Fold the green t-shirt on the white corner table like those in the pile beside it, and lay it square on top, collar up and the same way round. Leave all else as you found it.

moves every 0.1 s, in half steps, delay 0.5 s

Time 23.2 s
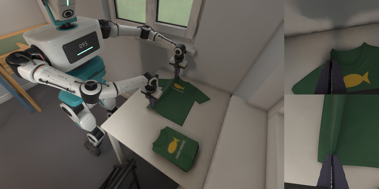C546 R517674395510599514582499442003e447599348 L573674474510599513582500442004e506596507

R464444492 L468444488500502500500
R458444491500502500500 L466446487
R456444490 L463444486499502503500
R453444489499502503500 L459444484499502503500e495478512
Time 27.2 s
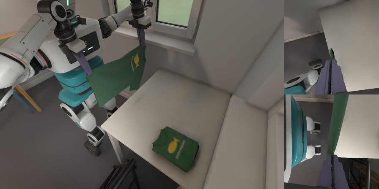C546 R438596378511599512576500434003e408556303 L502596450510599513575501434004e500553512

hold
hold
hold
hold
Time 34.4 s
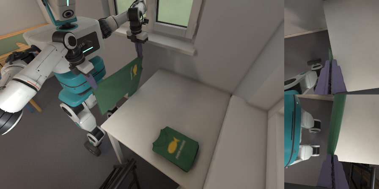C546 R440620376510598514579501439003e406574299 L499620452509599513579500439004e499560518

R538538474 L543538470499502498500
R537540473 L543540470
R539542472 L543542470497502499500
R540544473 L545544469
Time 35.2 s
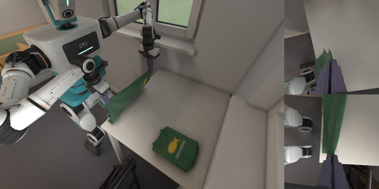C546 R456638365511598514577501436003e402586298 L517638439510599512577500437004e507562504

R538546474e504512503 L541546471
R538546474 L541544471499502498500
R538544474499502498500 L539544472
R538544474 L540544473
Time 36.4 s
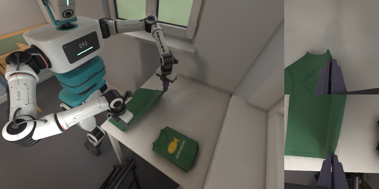C546 R482670346511598514576501435003e409598303 L546669419510599512576500435004e516576477

R531526478 L531526478
R530524479 L531524478
R530520479 L530520479500502500500
R529518482 L528518480
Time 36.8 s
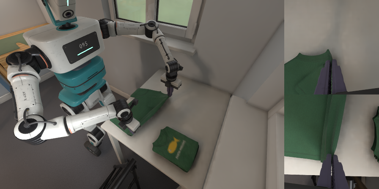C546 R489677342511598514575501434003e413601306 L552676414510599512576500435004e516581468

R527516483 L526516481
R522514486 L524514485
R513508491 L513508491
L504502498499500498500
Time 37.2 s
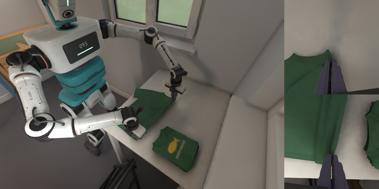C546 R496682337511598514575501434003e417603310 L559682409510599512576500434004e514588458

hold
hold
hold
R503500496500500500514 L504500498500500500515
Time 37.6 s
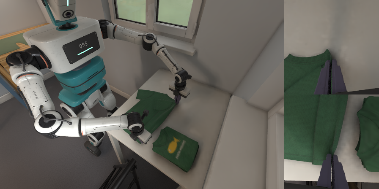C546 R501686334511598514575501434003e421604313 L564685406510599512575501434004e512592451

R506500494500500500528 L507500496500500500528
R511500494 L508500493
R511498494500500500522 L510498492500500500534
R509496495 L508496493
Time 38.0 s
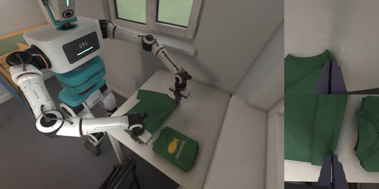C546 R501686333511598513575500434003e421604313 L565685406510599511575500434004e512592451

R507494496 L506496494
R505490497 L507490496
R504484498 L505484497
R502472499 L501472497
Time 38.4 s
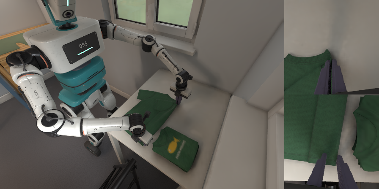C546 R503685332511598513575500434038e422604314 L567685405510599511575500434004e511593448

R498462501 L496460502
R487456509498500501500 L483456507e518458538
R477456517497500504500 L467456511499500503500e520456549
R470456521497500506500 L458456514498500505500e515456556
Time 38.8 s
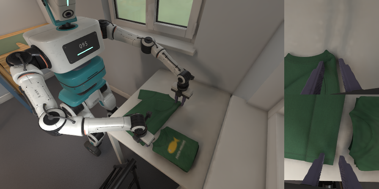C546 R504683331511598513575500434038e423603314 L568683404510599511575500434038e510593446

R468454524497500506500 L453454514497500506500
R461458528496500505500 L443456517
R456462528497500504500 L437460518497500504500
R452466533497500504500 L432466521496500505500
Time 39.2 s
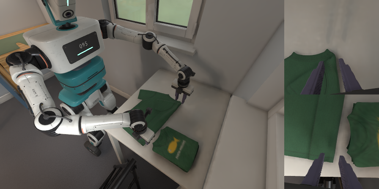C546 R502674333510599512575500434038e421599311 L564674405510599511575500434038e514585454

R451472536497500504500 L427472524
R447480536497500504500 L421480527497500504500e497476552
R445488537497500504500 L417488527497498504500e494480551
R445496537497500504500 L416496530498498505500e493490549
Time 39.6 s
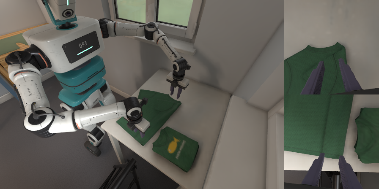C546 R493665339507599509575500434038e418594307 L552664409508599509575500434038e516576468

R447502536498500505500 L416504530498500505500e493496545
R450510534498500505500 L418512529496500505500
R454516532497500504500 L422516529
R459522529497500504500 L429522528497500504500
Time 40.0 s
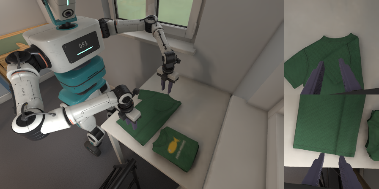C546 R483660346506600507575500434038e414592304 L537660414506600506575499434038e515571481

R463526527497500504500 L432528526497500506500
R468528524496498502500 L436530526
R471528523496498502500 L443530524497500504500e494510519
R473528522497500504500 L446528523496500502500e494508519
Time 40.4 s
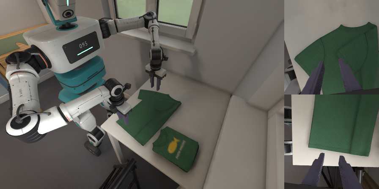C546 R472661354504600505575500434038e412594303 L519661420504600504575499434038e514571491

R478526519 L453524519496500502500
R487516509498500501500 L474516510
L492506502
R500500500 L500500500
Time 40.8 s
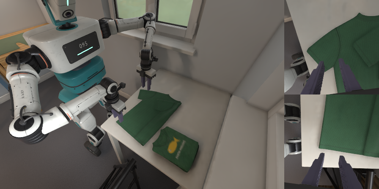C546 R463668361502600502575500434038e412597304 L503668427501600501575500434038e512574496

hold
hold
hold
R503508505501500502492 L506508515500502500492
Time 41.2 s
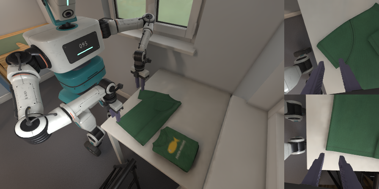C546 R460671363501600500575500434038e412599305 L496671430501600500575499434038e512576498

R507518512501502502500 L509518529
R507528517 L513528536501502502500
R506534515500502500500 L512536534501504502500
R506540511 L511540528
R502542508500502500500 L509542520
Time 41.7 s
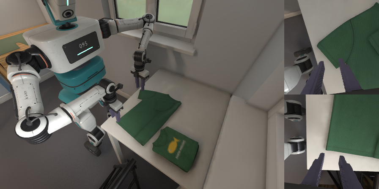C546 R461672363500600501575500434038e413599305 L497672431500600500575499434038e511577500

R503540505 L507540512
R501536502 L506536506
R501520502 L502520504
R500506500
